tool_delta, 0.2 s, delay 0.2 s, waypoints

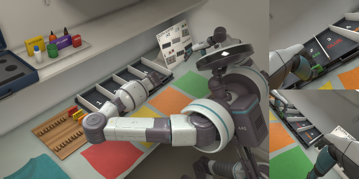R 458 956 1512, 1 100 0, -93 0 36, 119, tips 21 -14 152, 30 130 154, 6 130 155. L 40 1065 1233, -3 100 4, 75 5 -66, 2, tips 22 -46 152, 30 -68 154, 6 -70 154. Base. Camera 1131, 1 63 78, 100 -2 0

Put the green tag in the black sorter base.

R500499501500500501500t500500500 L500500508498500500498t503477491i498515493m500508496 B500500500
